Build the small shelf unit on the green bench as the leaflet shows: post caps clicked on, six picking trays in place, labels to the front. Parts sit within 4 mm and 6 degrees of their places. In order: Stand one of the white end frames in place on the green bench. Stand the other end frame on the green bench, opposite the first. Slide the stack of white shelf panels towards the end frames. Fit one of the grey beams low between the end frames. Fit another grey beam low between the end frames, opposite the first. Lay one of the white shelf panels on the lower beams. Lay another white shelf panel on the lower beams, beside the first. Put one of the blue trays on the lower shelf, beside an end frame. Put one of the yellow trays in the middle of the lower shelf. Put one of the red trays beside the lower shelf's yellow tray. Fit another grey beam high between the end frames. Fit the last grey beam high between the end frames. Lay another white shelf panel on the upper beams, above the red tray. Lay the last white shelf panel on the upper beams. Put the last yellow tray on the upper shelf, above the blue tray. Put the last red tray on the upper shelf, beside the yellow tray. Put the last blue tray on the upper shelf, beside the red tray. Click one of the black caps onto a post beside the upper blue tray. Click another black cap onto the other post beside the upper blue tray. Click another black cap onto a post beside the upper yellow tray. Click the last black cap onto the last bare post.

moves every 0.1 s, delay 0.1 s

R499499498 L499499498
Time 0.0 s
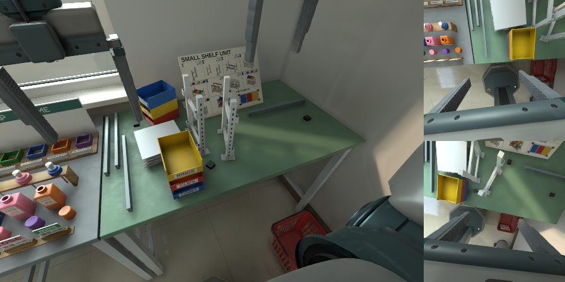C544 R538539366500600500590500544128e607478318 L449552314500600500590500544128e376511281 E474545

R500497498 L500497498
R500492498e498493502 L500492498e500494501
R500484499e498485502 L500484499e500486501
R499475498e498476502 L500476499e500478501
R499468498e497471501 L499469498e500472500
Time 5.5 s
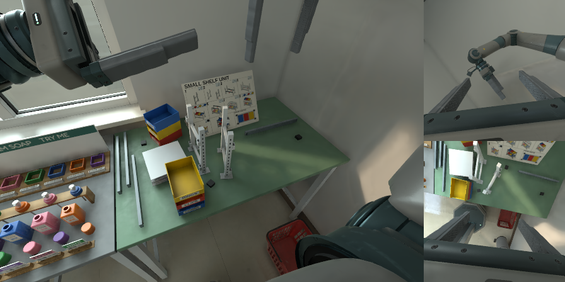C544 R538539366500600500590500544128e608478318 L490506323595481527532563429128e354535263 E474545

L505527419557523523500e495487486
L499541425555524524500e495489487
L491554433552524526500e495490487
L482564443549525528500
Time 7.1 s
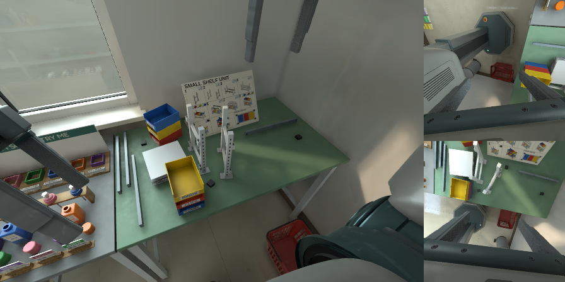C544 R538539366500600500590500544128e607478318 L441572287537592488451530582128e348522245 E474545

L447510510510508523500
L452506509508507520500e500496496
L458502508507506517500e499499496
L464500506505504515500
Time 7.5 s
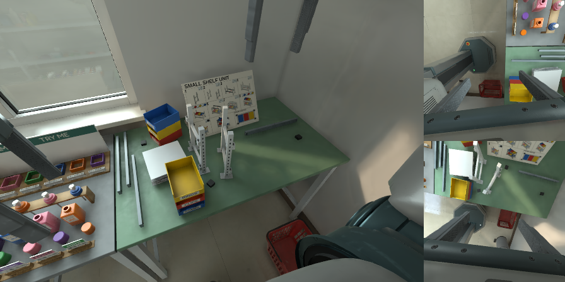C544 R538539366500600500590500544128e607478318 L424575291514599496454510588128e348520243 E474545

L471499505504503512500
L478499503503502510500
L485499502502502507500
hold
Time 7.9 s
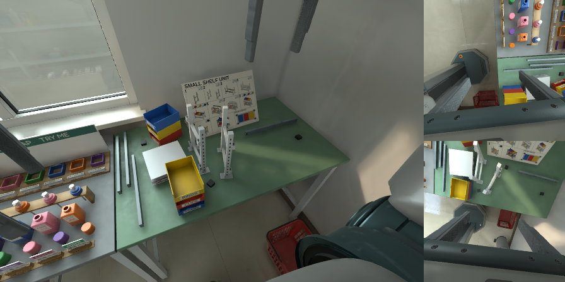C544 R538539366500600500590500544128e607478318 L416575292502600499456501590128e348520242 E474545

hold
L499499499
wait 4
L501498498
hold
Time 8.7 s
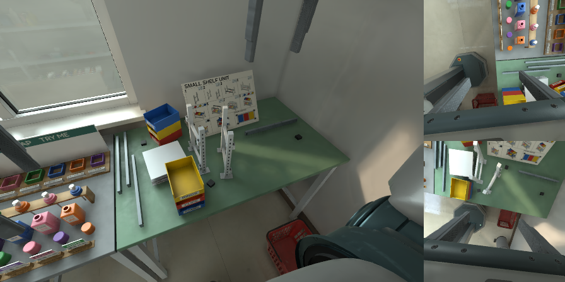C544 R538539366500600500590500544128e607478318 L415575292500600500457500590128e348519242 E474545

hold
L500499498
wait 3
R502499498
R504499498500501500500
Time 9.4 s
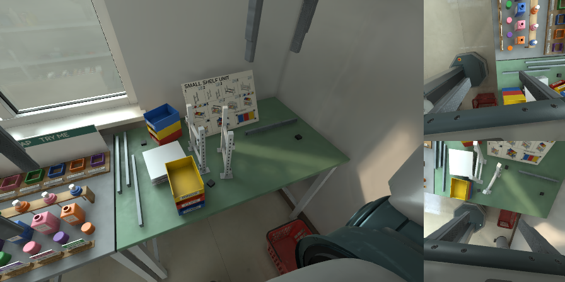C544 R538539366500600500590500544128e608478318 L415574292500600500457500590128e348519242 E474545

R507499498501502500500
R510498499501503501500
R513498499501503501500
R516498499500504501500e510503493
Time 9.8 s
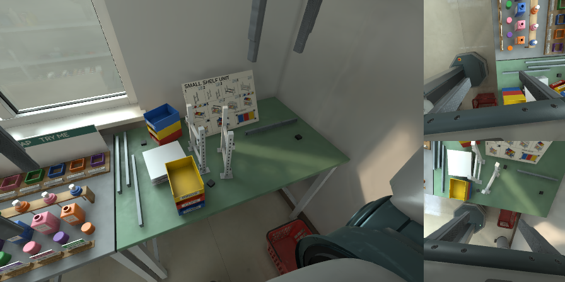C544 R540538366499600501591500541128e610479317 L415574292500600500457500590128e348519242 E474545

R519499498500505501500e512503491
R521499498501506502500e515504489
R523499497501507502500e518506488
R526500496501508503500e520508487
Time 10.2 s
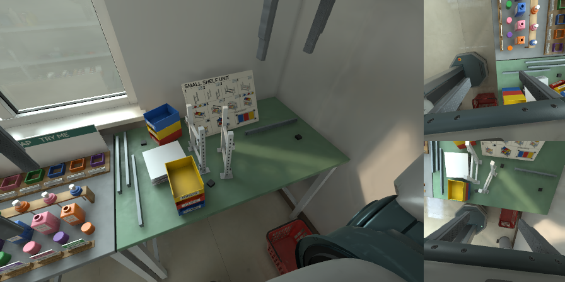C544 R547538366497600501593502536128e615481313 L415574292500600500457500590128e348519242 E474545

R528501496500508503500e521510487
R530503495500508503500e523513486
R531504495500508503500e523514486
R531506494500509504500e524517485
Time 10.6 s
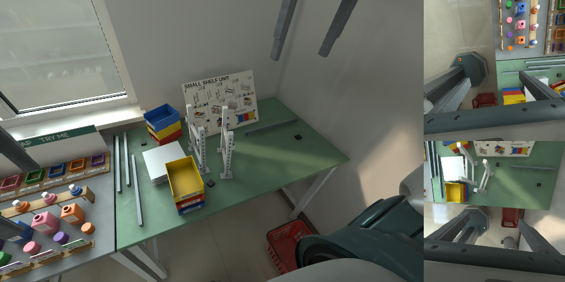C544 R556539365494600502596506527128e623485308 L415575292500600500457500590128e348519242 E474545

R531508493499509504500e525519485
R530510492499509505500e526522485
R529513491498509505500e526524486
R528515491498509505500e526526487
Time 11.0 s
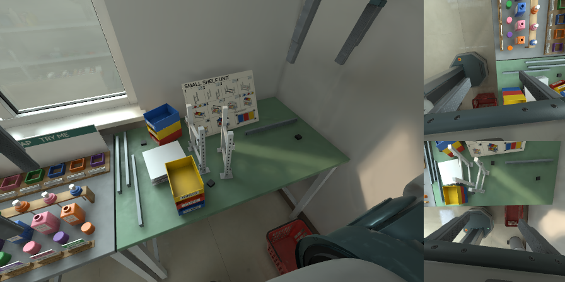C544 R566543363488599502598511517128e632492302 L415574292500600500457500590128e348519242 E474545

R526517491497508506500e525529488
R523519490497508506500e524532490
R519522489497507506500e523535492
R515524489497507506500e521536494
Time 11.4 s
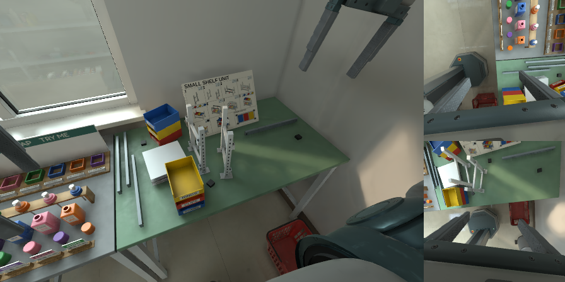C544 R573548361482598500598518509128e639500299 L415574292500600500457501590128e348519242 E474545

R511526490496506507500e519538497
R507527490495505507500e517539499
R503527491495503507500e514540503
R498528491495502507500e512542506
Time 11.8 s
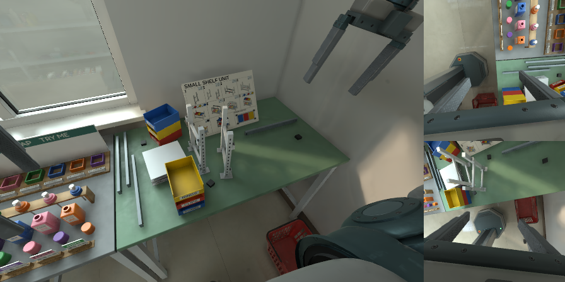C544 R577558358473596497596527500128e647517297 L415574292500600500457500590128e348519242 E474545

R493528491495501506500e509542510
R488527492496500506500e506542513
R483526492496499506500e503541516
R479525493496498505500e500541520
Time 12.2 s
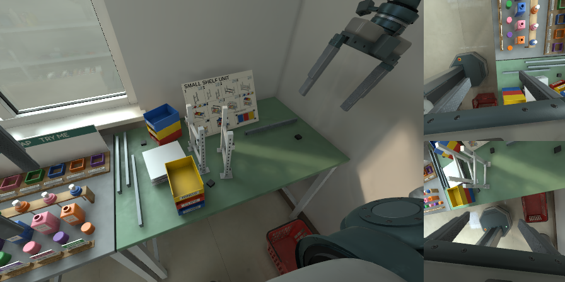C544 R574567356466594492594534498128e650530300 L415574292500600500457500590128e348519242 E474545

R475523493496496505500e496540525
R472521493496495504500e493539528
R469519493497494503500e489535532
R467516493497494502500e486532532
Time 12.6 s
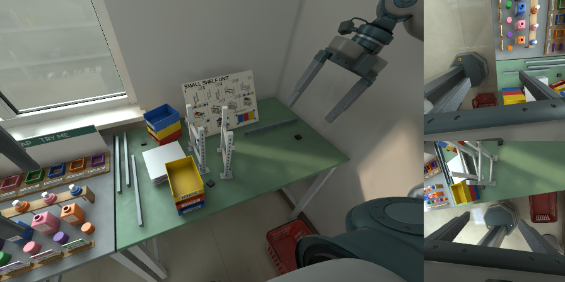C544 R565574354461591487592539501128e649542307 L415574292500600500457500590128e348519242 E474545

R465513493498493501500e484529534
R465511493498493501500e481524534 Le500500500
R464509493499492500500e479520536
R463507492500492499500e477514535 Le501500501
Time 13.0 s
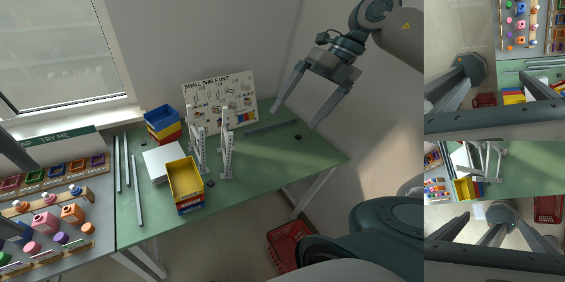C544 R555579353462591482591540507128e644550317 L415575292500600500457500590128e348519242 E474545

R463504491501491498500e476508537
R465502491502491497500e475504535
R467500491502491497500e474500534
R469500491503491496500e473496532 Le501500501
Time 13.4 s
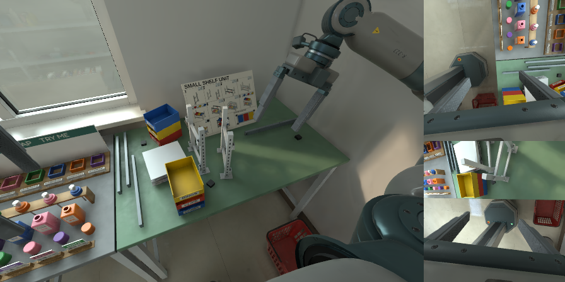C544 R543581350466592479591537517128e636552329 L415575292500600500457500590128e348519242 E474545

R471499491503492495500e473492530 Le500502500
R473497492504492495500e473489528
R475496492505493494500e474485526
R478495492505493494500e474484524
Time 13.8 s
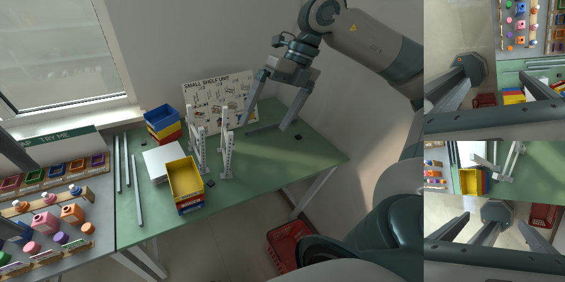C544 R535580348474594480591531526128e627548338 L415574292500600500457500590128e348519242 E474545

R480495492505494494500e475480521
R483495493505494494500e476481519
R485494494506495493500e477477517
R487494495506495493500e477479516
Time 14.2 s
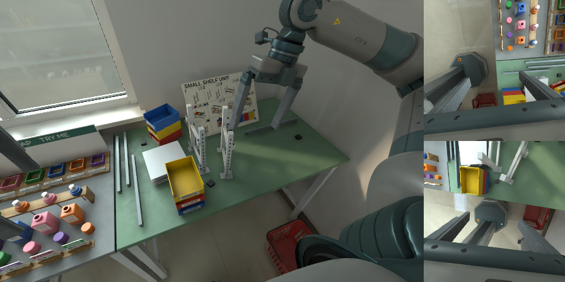C544 R529579346482597484591523534128e620542344 L415574292500600500457500590128e348519242 E474545

R489494495506496493500e480478513
R491495495506496494500e480480511
R492494496506497494500e482478509
R494494496506497494500e485478507
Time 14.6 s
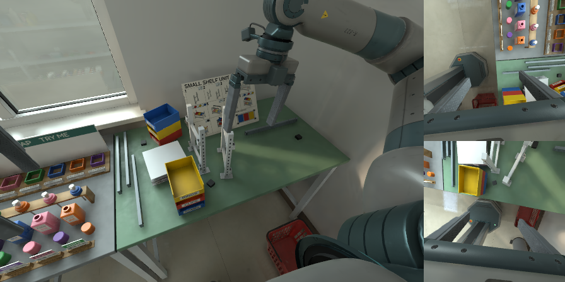C544 R525577345490599490591513539128e613535348 L415574292500600500457500590128e348519242 E474545

R495495497505498495500e485481506
R496495497505498495500e488483505
R497496498504498496500e488485504
R498496498504498496500e489485503
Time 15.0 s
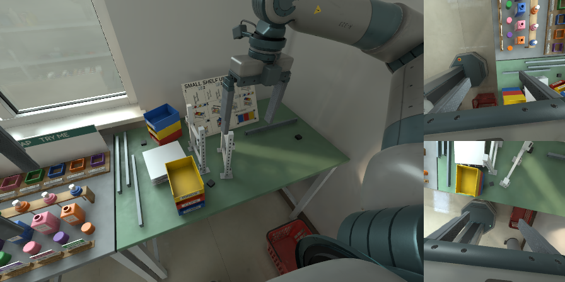C544 R524576344496600495591506542128e609529349 L415574292500600500457500590128e348519242 E474545

R498496499504499497500e491487502
R499496499503499497500e492490502
Re494492501
R500498498501500498500
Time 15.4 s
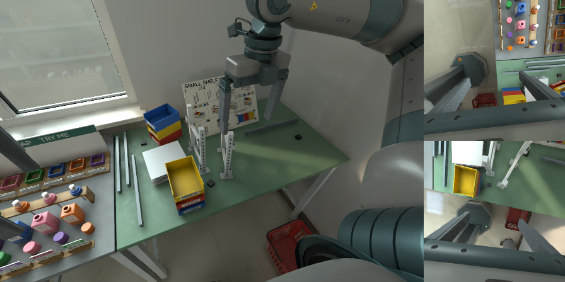C544 R523575344499600499590501543128e607525350 L415574292500600500457500590128e348519242 E474545

R500498498501500499500
hold
hold
hold
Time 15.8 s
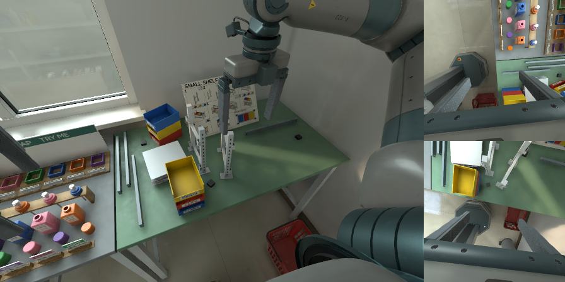C544 R523575344500600500590500543128e606524350 L415574292500600500457500590128e348519242 E474545

hold
hold
R500499498
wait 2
R499502506500502500490
R498507515500504500466
R495514531500508500500
R493520545501511500475
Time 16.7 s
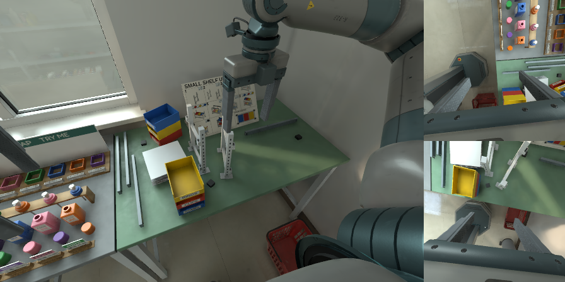C544 R523576347500600499591500541094e606525351 L415574292500600500457500590128e348519242 E474545

R492525556501513500500
R491528561501514500480e488513510
R491529562501515500500
R491529562501515500490
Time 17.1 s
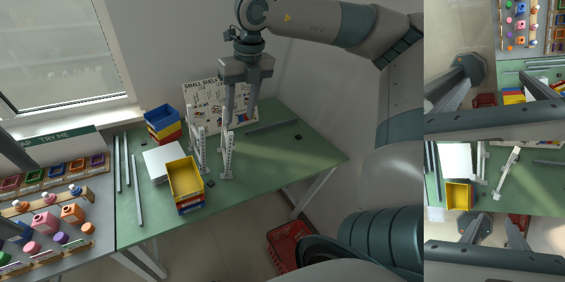C544 R520584364500600499596500528048e602530353 L415574292500600500457500590128e348519242 E474545

R491531561502515500500
R491535558502515500500
R493545546502511500500
R495555532501507500500e488524509
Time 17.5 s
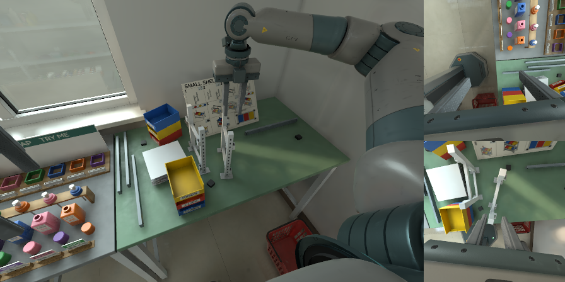C544 R517595384500600499599500511037e597535357 L415574292500600500457500590128e348519241 E474545

R497562517e494526506
R499563507e497525504
R500553502
R500540499
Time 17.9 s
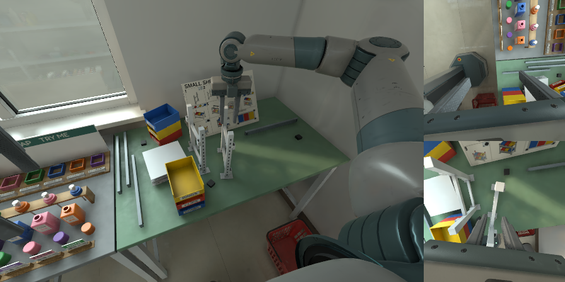C544 R516614390501600499600500507037e595543359 L415575292500600500457500590128e348519241 E474545

R500523499
hold
hold
hold
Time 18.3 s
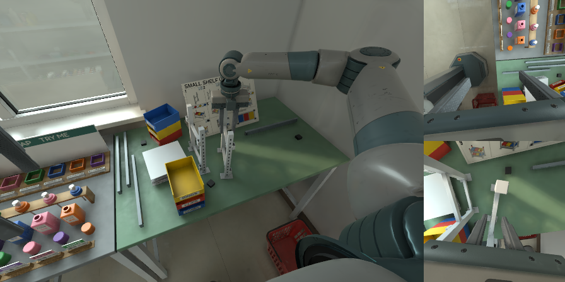C544 R516622390500600500600500507037e595546359 L415575292500600500457500590128e348519241 E474545

hold
R500507499
R500515500501501500500
R500526500
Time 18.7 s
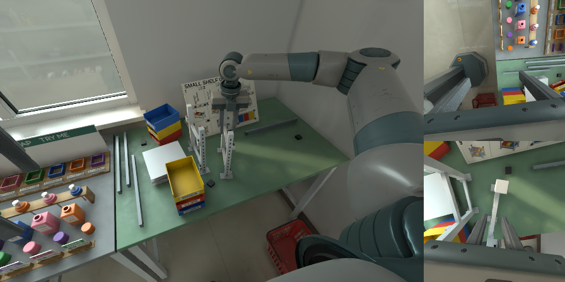C544 R516624390500600500600500507037e595547359 L415575292500600500457500590128e348519241 E474545

R499532500
R500532499
R500525499
R500515499
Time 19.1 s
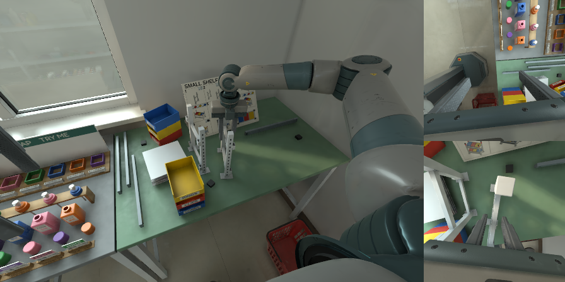C544 R516634391500600500600499506037e594552360 L415575292500600500457500590128e348519241 E474545

hold
R500502498
R500500499500500500463
hold
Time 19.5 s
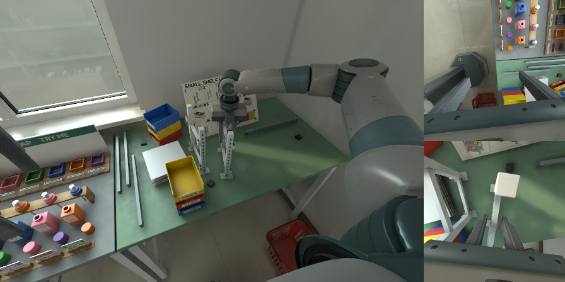C544 R516636391500600500600500506037e594553360 L415575292500600500457500590128e348519241 E474545

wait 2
R500498499
R500492499
R500484499
R500477499
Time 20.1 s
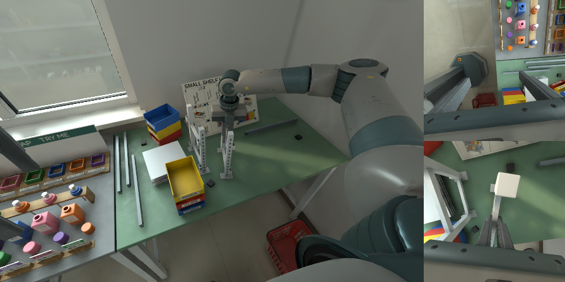C544 R516636390500600500600500506012e594552360 L415575292500600500457500590128e348519241 E474545

R500475498
R500479498
hold
hold
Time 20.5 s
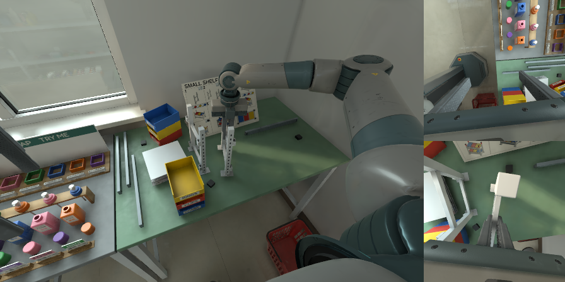C544 R516629390500600500600500506012e595550359 L415574292500600500457500590128e348519241 E474545

hold
hold
hold
R503497494500494500500
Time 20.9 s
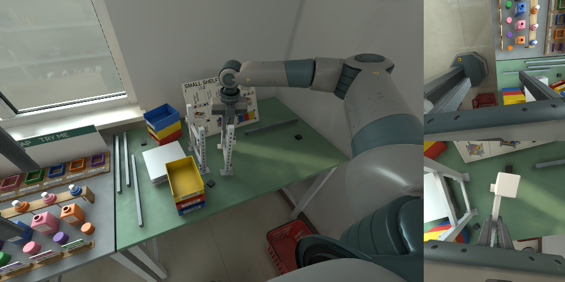C545 R516629390500600500600500506012e595550359 L415575292500600500457500590128e348519241 E474545

R506498490500488500500
R510499486500482500500
R511500483500480500500e513499494
R511502484500479500500e511499495
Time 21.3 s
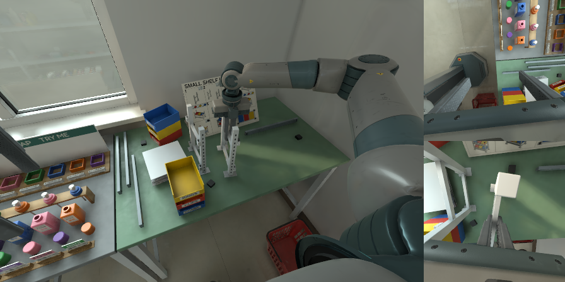C545 R518629387500600500597500523012e598550358 L415574292500600500457500590128e348519241 E474545

R509504485500480500500e508499496
R506507489500486500500
R504510492
R503508495
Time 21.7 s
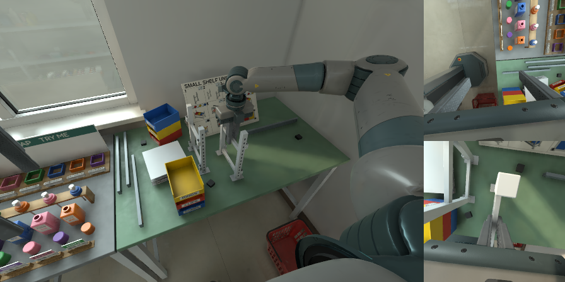C544 R521632384500600500592500539012e601550357 L415574292500600500457500590128e348519241 E474545

hold
hold
hold
hold
R499500499
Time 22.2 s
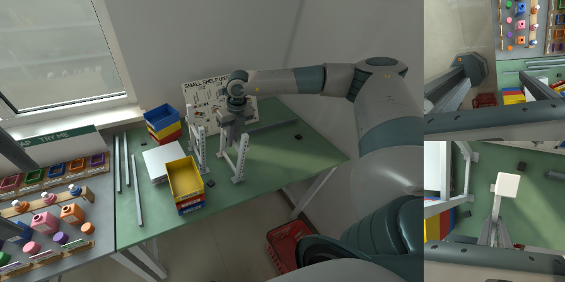C544 R521634383500600500592500540012e601551356 L415574292500600500457500590128e348519241 E474545

R499503499
R499504499
R500504499
R500502499
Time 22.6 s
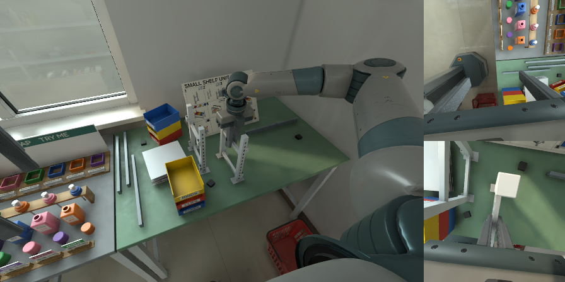C545 R521636383500600500592500540012e601551356 L415574292500600500457500590128e348519241 E474545

R500502499
hold
hold
hold
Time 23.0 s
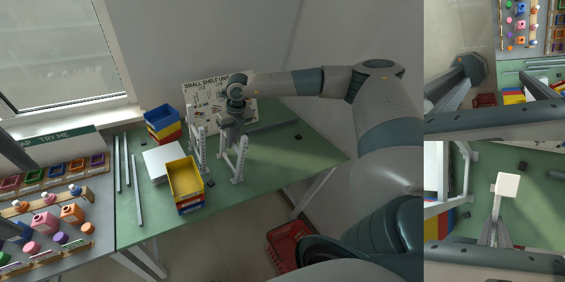C544 R521636384500600500592500540012e600552357 L415574292500600500457500590128e348519241 E474545

R500497499
hold
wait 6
R500497498500500500524
R500499498
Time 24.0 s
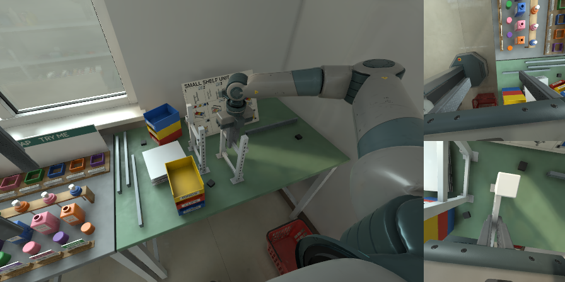C545 R521636383500600500592500540012e601552357 L415574292500600500457500590128e348519241 E474545

hold
hold
hold
hold
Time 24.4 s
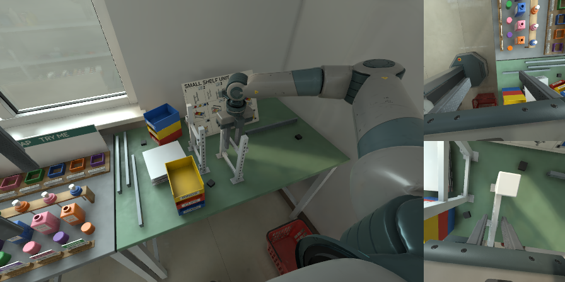C544 R521636383500600500592500540036e601552357 L415574292500600500457500590128e348519241 E474545

R500499499
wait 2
R500490499
R500481499
R498470499
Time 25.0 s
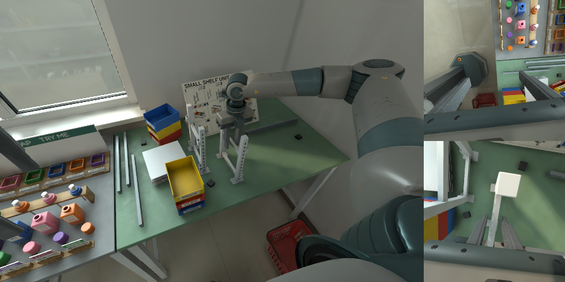C544 R521635383500600500592500540036e601551357 L415574292500600500457500590128e348519241 E474545

R497464500
R495467500500507500500
R494473501500515500500
R493480501500522500500
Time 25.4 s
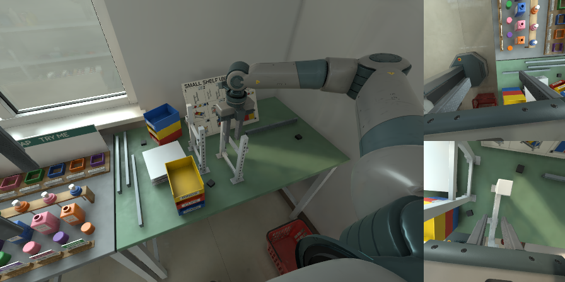C544 R520625384500600501593500537036e600547357 L415574292500600500457500590128e348519242 E474545

R492484501500525500500
R491486502500526500500e488491505
R490487502500526500500
R489487502500526500500
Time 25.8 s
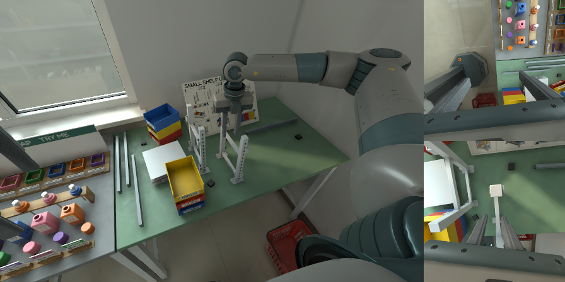C544 R517620385500600500599500510036e598544358 L415574292500600500457500590128e348519241 E474545

R489487502500526500500
R489488502500526500500
R489488502500526500500
R490488502500526500500
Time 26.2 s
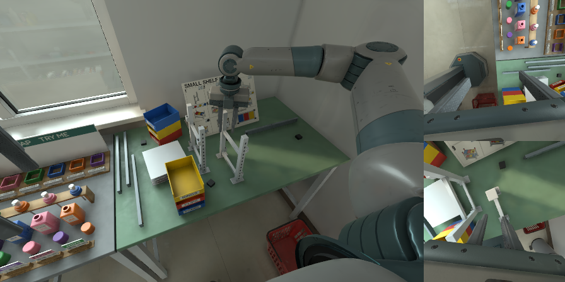C544 R514616386500600500598500481036e594542359 L415574292500600500457500590128e348518241 E474545

R490488502500526500500
R490488502500526500500
R489488502500526500500
R489488503500526500500
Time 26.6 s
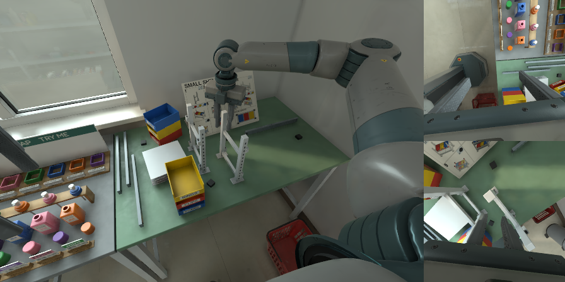C544 R511612386500600500588500453036e591541360 L415574292500600500457500590128e348518241 E474545

R489488503500526500500
R489488502500526500500e486491504
R490488502501526500500
R490488502501526500500
